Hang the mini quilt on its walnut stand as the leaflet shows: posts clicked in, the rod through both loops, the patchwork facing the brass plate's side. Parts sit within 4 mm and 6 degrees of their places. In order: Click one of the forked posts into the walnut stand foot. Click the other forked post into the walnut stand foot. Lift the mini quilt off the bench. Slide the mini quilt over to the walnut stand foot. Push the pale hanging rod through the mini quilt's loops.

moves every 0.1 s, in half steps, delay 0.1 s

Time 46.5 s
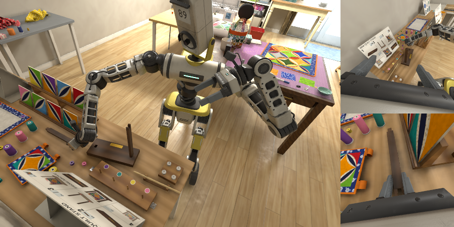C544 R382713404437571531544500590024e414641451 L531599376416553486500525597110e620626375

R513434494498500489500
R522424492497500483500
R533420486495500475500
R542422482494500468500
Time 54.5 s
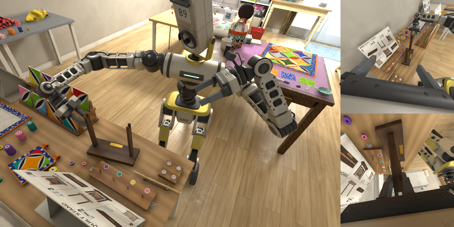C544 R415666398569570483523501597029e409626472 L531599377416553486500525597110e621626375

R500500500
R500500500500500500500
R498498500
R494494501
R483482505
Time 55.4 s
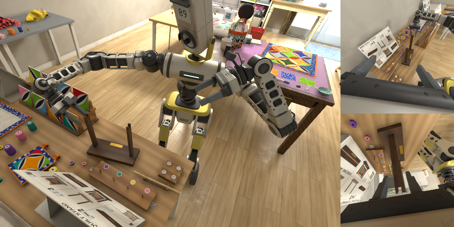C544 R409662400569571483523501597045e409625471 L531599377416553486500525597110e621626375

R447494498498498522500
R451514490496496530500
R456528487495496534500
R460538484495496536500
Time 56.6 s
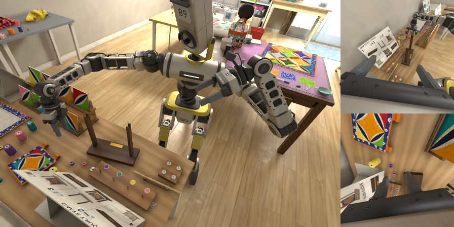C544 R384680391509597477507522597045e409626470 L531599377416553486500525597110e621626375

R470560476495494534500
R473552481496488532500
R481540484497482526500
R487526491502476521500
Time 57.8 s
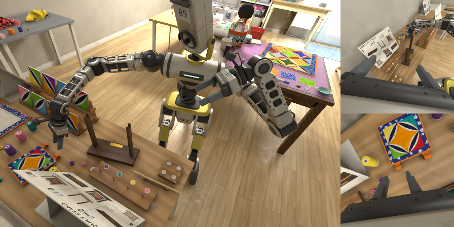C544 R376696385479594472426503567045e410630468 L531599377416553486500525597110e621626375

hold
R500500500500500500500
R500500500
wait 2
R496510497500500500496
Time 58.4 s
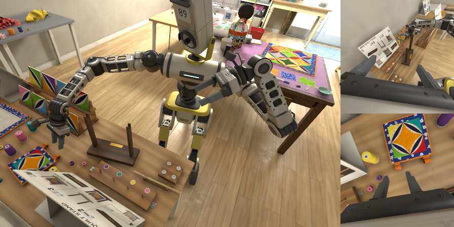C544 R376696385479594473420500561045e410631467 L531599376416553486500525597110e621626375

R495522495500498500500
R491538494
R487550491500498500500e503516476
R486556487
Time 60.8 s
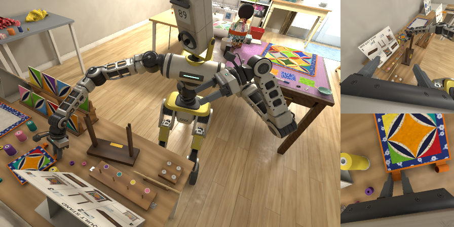C544 R372714381480594473419500559021e412639457 L530599376417554485498524597074e620626375

R505450497500504498500 L489522482511478496470
R511436494501510496500 L488526477515472495500
R520426490499516494500 L487528473516468493500
R533422486500524490500 L487530473516466493500
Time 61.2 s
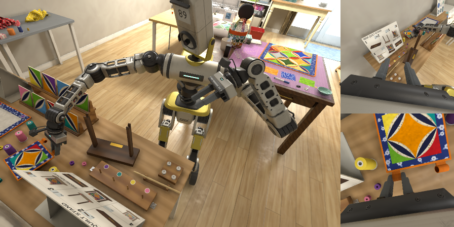C544 R374703380480594474422501563021e411635459 L528604372422558476482516597040e620625374

R540420481501530486500 L489530473518464493500
R547424477499534485500 L489530473518464493500
R550426473499534485500 L487530473518466493500
R552430473499534484500 L487532473516466493500
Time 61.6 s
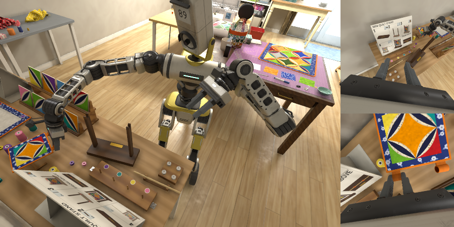C544 R382686376484596477439509579021e411631458 L525610366433566465458505591040e616622373

R552430471497534483500 L487532473516466493500
R557432470495534483500 L487536473518466493500
R557434468496534481500 L485538473518466493500
R560438465496532481500 L483542470515466495500
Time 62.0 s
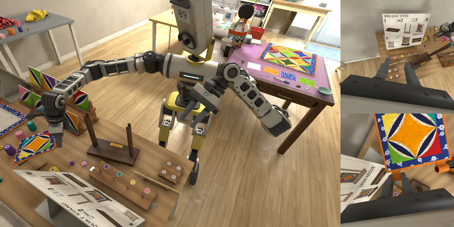C544 R394671370490597478462517591021e411629453 L522618360446574459437497578040e610620371

R563440461496532481500 L482544468515468495500
R567442460494532480500 L481546470513472494500
R569446458494530478500 L481544472511478496500
R573450457492530478500 L482540476507486497500
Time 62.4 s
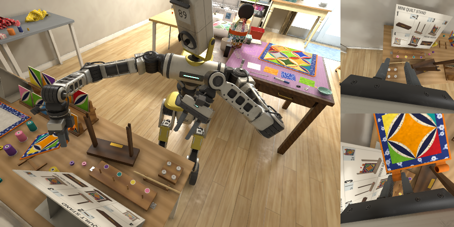C544 R409657360500597475491525596021e414627442 L518628353460581456420492560040e601622369

R578454454492530476500 L485532481504492499500
R583458451492528476500 L490522488
R587464450493526474500e520492459 L495514493
R591470448491524472500 L498506498
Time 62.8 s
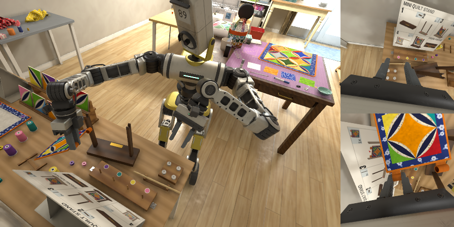C544 R424649351510595469513529595021e417626436 L515633350462582457418492557040e599623369

R596476447492524470500
R600482448492520470500
R602486448494518468500
R603490451494516466500
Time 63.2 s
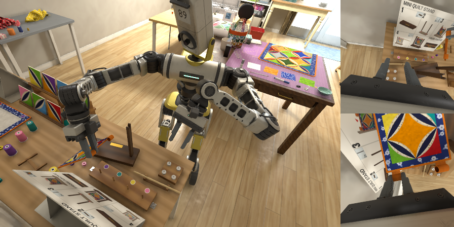C544 R445644340524589461534530589021e422626427 L515634350462582457418492557040e599624369

R605496451497514465500
R606498455497510465500
R608500458499508465500
R609504462501508464500
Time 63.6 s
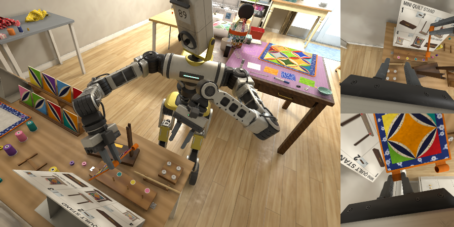C544 R470643329544578456550519584021e431631417 L515634350462582457418492557040e599624369

R606504466501506464500
R595504472503504466500
R579504479503504472500
R558504485502502480500
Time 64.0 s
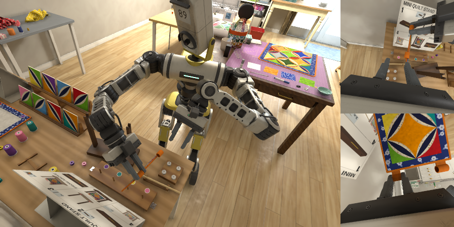C544 R489644323559567455556506583021e438635412 L515634350462582457418492557040e599624369

R536502491501500486500
R517500497502500492500
hold
hold
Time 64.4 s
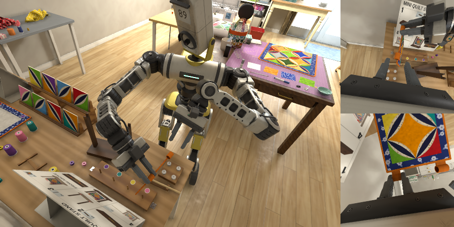C544 R496644322565562456557500582021e442638410 L515634350462582457418492557040e599624369

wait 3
L496506497
L493514493
L488524488
L487532485500500498500
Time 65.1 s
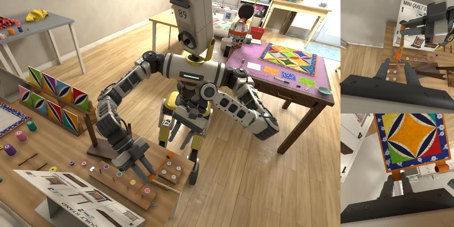C544 R496644322564562456557500582021e442638410 L515635349462582457418492557040e599625369

L485536483
L483536482
L485532485
L488526488
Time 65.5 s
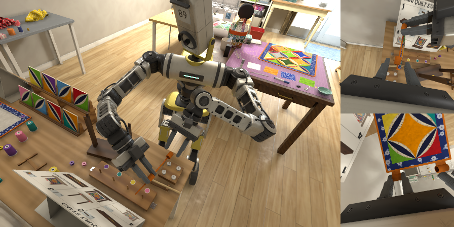C544 R496644322564562456557500582021e442638410 L512642346463582457418492557040e597628369

L492516490
L495510495
L498504498
L500502500
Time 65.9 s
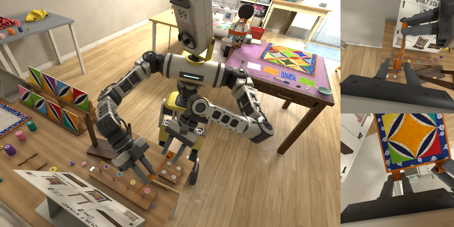C544 R496644322564562456557500582021e442638410 L510646344462582457418492557040e596630369

hold
hold
L500500500500500500460
hold
hold
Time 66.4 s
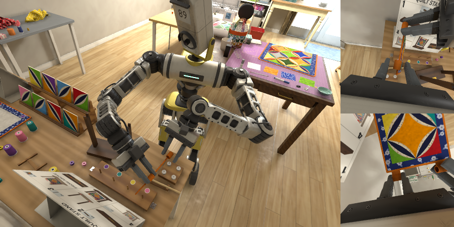C544 R496644322564562456557500582021e442638410 L510646344462582457418492557039e596630369

hold
hold
hold
R500500500500500500520
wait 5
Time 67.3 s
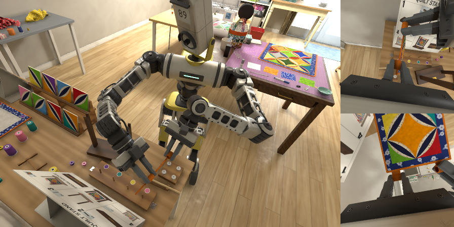C544 R496644322564562456557500582033e442638410 L510646344462582457418492557017e596630369

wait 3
R498496502
R491490506
R482482511
R471478521
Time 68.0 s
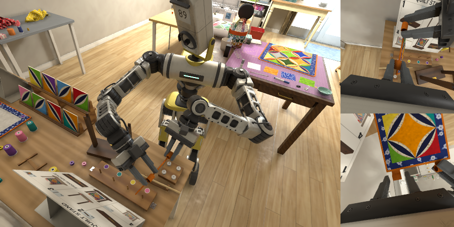C544 R495643322564562456557500582041e441637410 L510646344462582457418492557017e596630369

R459476531504498503500
R451484541509496506500
R446500547513494509500
R447522551518490512500
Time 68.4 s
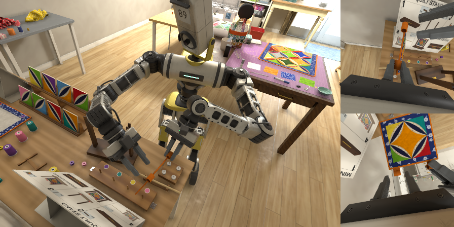C544 R487639328564565458556499583041e436635414 L509646344462582457418492557017e596630369

R449546553523488517500
R454562550527486519500
R460574547529486520500
R467580545527486517500
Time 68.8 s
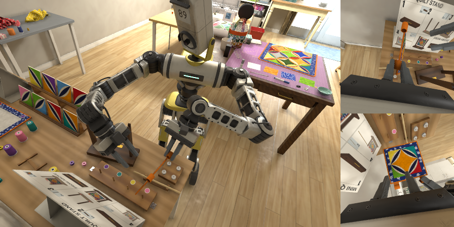C544 R475649340558578477549490587041e431634419 L510646344462582457418492557017e596630369

R469588543527486519500
R474592542527486519500
R482596541527486517500
R486594538523488517500
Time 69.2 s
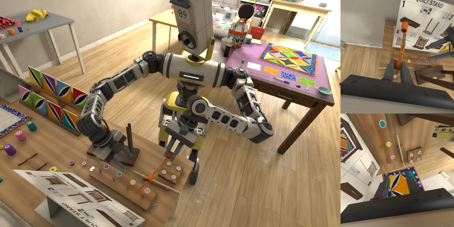C544 R470666349549587496543480588041e431637419 L510646344462582457418492557017e596630369

R489590535520488514500
R494576529516492511500
R500560522511494508500
R504540513505496505500
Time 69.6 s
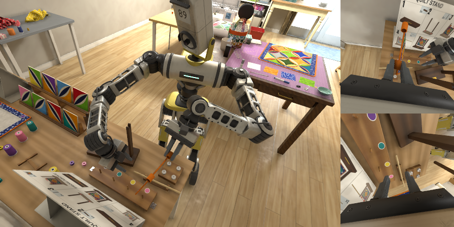C544 R467684356539591514538470588041e433641419 L510646344462582457418492557017e596630369

R503524507
R504512503
hold
R500500500
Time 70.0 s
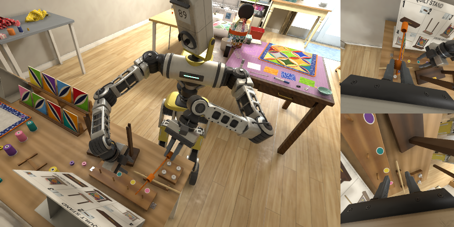C544 R468691358537591516537469588041e433644420 L510646344462582457418492557017e596630369

hold
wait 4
R500498498
hold
hold
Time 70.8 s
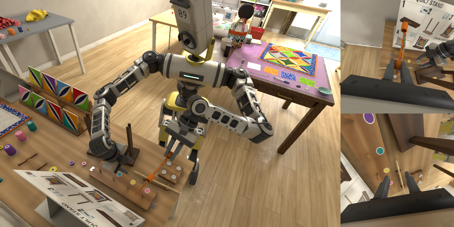C544 R468690358537591516537469588041e433644419 L510646344462582457418492557017e596630369

hold
R504508501500500500478
R510520502
R517536505
R525548509502500500500
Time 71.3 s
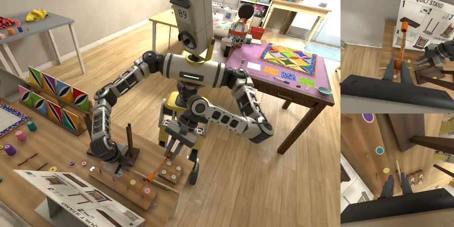C544 R469692358537591516537469588019e434644420 L510646344462582457418492557017e596630369

R529556510
R531560508
R527554509
R521548508500500502500
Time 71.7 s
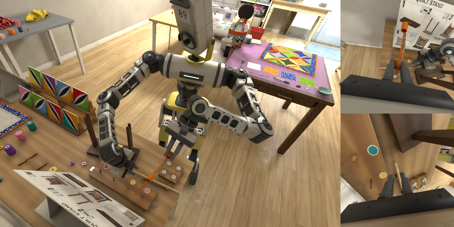C544 R475703360537591517537469587019e436650420 L510646344462582457418492557017e596630369

R515536505
R511528504
R507518503
R504512503
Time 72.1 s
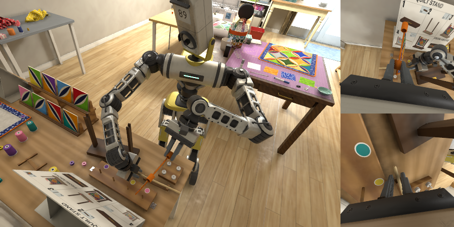C544 R479712361536592517537469587019e438653420 L510646344462582457418492557017e596630369

hold
R500502500
hold
hold
hold
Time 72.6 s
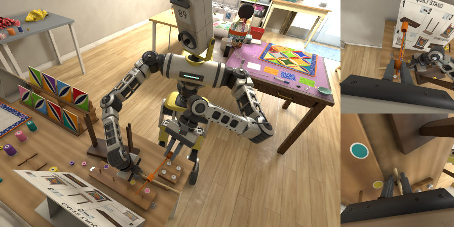C544 R479713361536592517537469587019e439654421 L510646344462582457418492557017e596630369

R500500500500500500480
hold
hold
hold
hold
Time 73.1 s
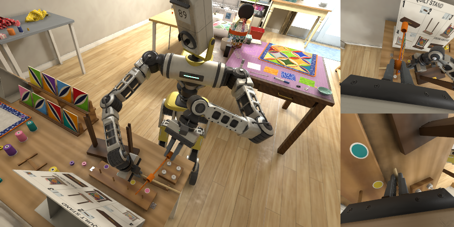C544 R479713361536592517537469587007e439654421 L510646344462582457418492557017e596630369

hold
R500492500 L500500500498504500500
R500482500 L500500500496508499500
R496468499498498502500 L500500498492514498500
R488458500497498504500 L500500498490522498500
R470450498495496507500 L500502500487528495500
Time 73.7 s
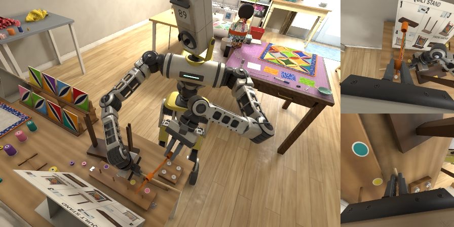C544 R478709361535592516537470588007e436651421 L510646343460581457423496563017e599630370

R452450497491492513500 L500502502485530495500
R429458500486488520500 L498502502483532495500
R412466503483484523500 L498504502485532495500
R399470507481482527500 L495504503485532493500
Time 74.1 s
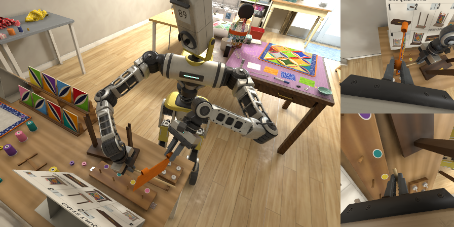C544 R469700361526596512535479592007e432647423 L509647344454578457437505577017e602631370

R395470508479480526500 L495504505487534493500
R394468510479480524500 L495506507487534493500
R394466510478480520500 L495508507489534494500
R395460508477480516500 L492512511491534492500
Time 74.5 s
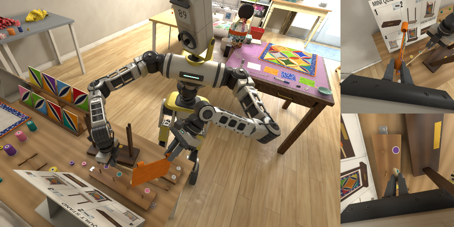C544 R447693363507600499523499597007e422640432 L508648344448576462458516589017e605631371

R397452506475480512500 L492514511491534492500
R406442500475482505500 L493516513493534493500
R417434496474482497500 L493520513496534491500
R429426486474484489500 L493520513498530491500
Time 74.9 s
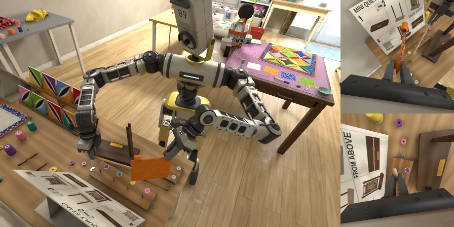C544 R426683364500598482508518598007e414634445 L507651347443577471483524596017e606632371

R443418479473488483500 L493518513499526494500
R463416472476492479500 L496514509501520496500
R479418470478494477500 L499510506500514498500
R499430471481496480500
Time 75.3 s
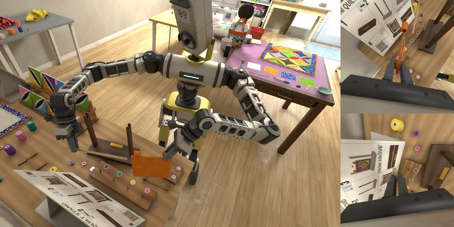C544 R413666360513592464503536593007e412630450 L506655350442580481503525597017e605633371

R513448476487498485500
R521470484492498490500
R524488490 L500500500
R519496498
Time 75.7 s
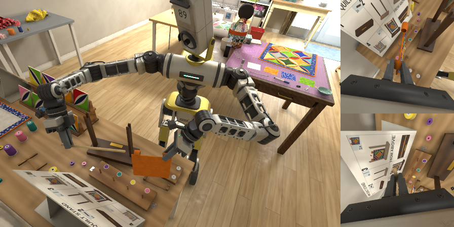C544 R415655355524586455505545589007e412629448 L506655350442580483505525597017e605633371

R513500498
R506500501
hold
R500500500
